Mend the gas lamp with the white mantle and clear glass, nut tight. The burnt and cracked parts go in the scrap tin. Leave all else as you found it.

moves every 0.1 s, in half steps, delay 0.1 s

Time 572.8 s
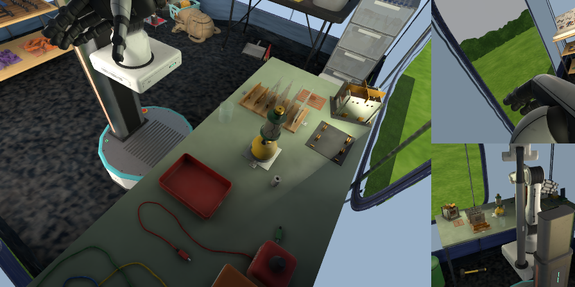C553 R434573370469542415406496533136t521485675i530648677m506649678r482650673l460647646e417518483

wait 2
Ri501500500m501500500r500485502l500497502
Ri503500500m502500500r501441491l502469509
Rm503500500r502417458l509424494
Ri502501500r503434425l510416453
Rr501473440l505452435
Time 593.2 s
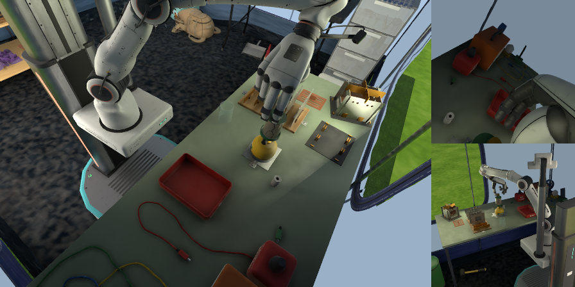C553 R551614370500600499442500419056t523524677i534602678m509602678r486557594l470555584e463560409

R470496473t497508499
R482498464t500508499
R499498462t503508499
R512498461t506507500
R509500464t509504501
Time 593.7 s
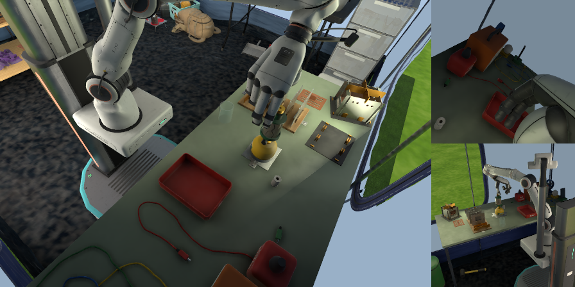C553 R547614363500600500442500419048t513533675i534602678m509602678r486557594l470555584e461559407

R498500466t511500501
R514500478t505498501
R546498495t500497500
R559498521t498496500
R547500548
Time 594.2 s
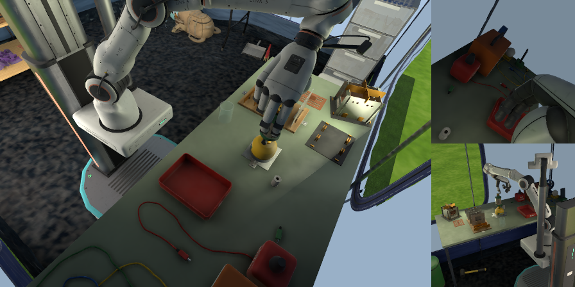C553 R555614358500600500442500419048t523533677i534602678m509602678r486557594l470555584e471566405

R514498565
R484498565
R478496543
hold
hold
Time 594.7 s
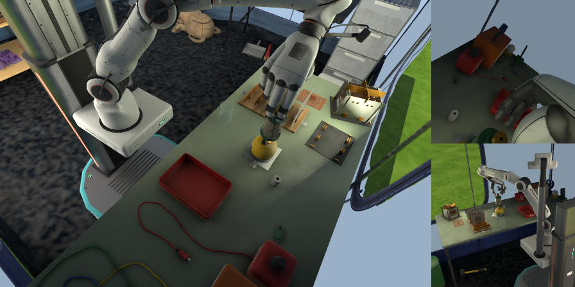C553 R556614372500600499442499419050t522531676i534602678m509602678r486557594l470555584e469565410

hold
Rt500502500i500498500m500498500
Rt500507500i500492500m500492500
Rt500512500i500488500m500488500
Rt500511500i500488500m500487500
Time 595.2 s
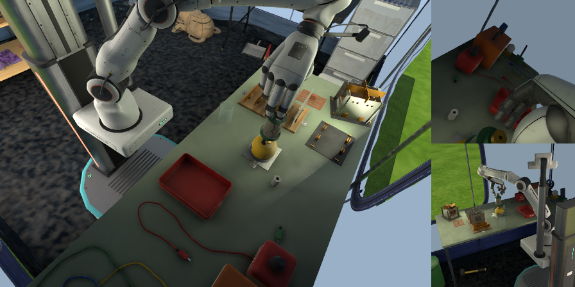C553 R556614372500600500442500419040t522535677i534597678m509596678r486557594l470555584e470565409

Rt500510500i500487500m500488500
Rt500497500i500494500m500494500
Rt500500499i500499499m500499499
Rt500506498i499500499m500499498r500500499l500501499
Rt500511498i499497499m500496498r500500496l501501497
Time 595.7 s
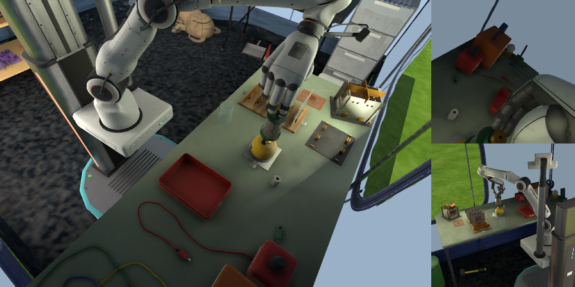C553 R556614372500600500442500419023t522540676i534584678m509584678r486557593l470555584e470565409

Rt501514497i499495499m500495498l501501496
R496498499500498500500t501512497r500500496l501501496
R496496499500478500500t501513497i499496499m500494498r500500496l501501496
R497496498500454500500r500501496l501501497
R496496499500442497500t500512497r500501496l500501497
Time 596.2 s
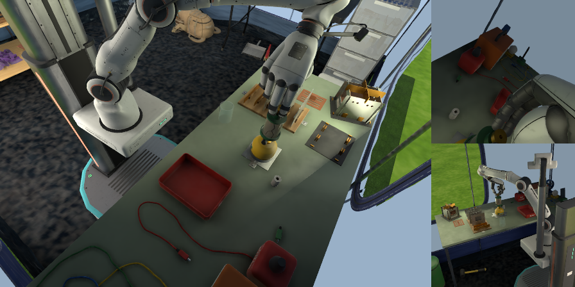C553 R556614372499600500452500412019t523543676i533583678m509583677r486557587l470557578e464561410

R497496500500434497500r500501496l500501497
R497496500500424497500
R497496500498418499500r500501496l500501497
R497494500500414497500
R497494500500412497500
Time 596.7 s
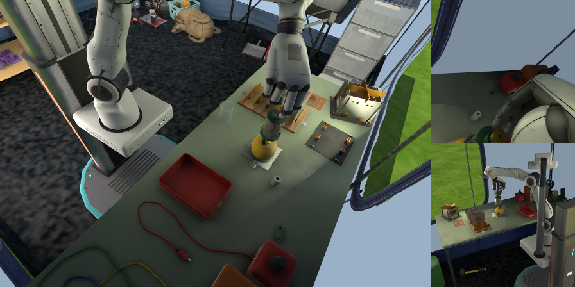C553 R556614372499600500518500402018t523543676i533583678m509583677r486559581l469559573e441550411

R496494502500416497500t498512497r499502499
R496494502501422496500
R494496501501428496500
R496496499501434496500
R496496499500442497500
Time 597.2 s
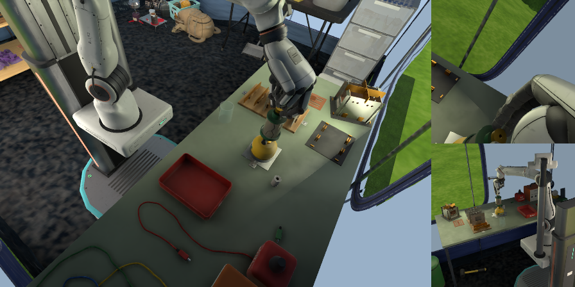C553 R557614373499600500584501445018t523544676i533583678m509584678r485560580l469559573e427547411

R496496499501444498500
R496496499501446498500
R496496499501444498500
R496496499501444498500
R497496498501444498500t498510497i499494498r500501499
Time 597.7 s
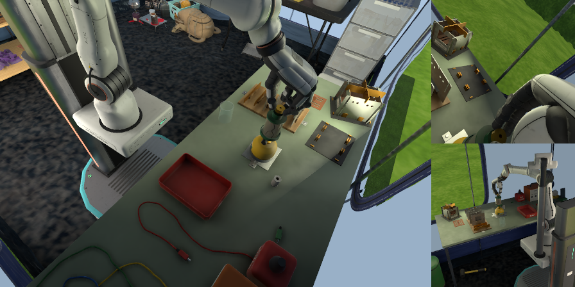C553 R556614373499600499600501495018t523544676i533584678m509584678r485560580l469559573e428547408

R496496499503442500500
R496496499503438500500
R496498499502432501500
R497498500502430501500
R497498500503424502500
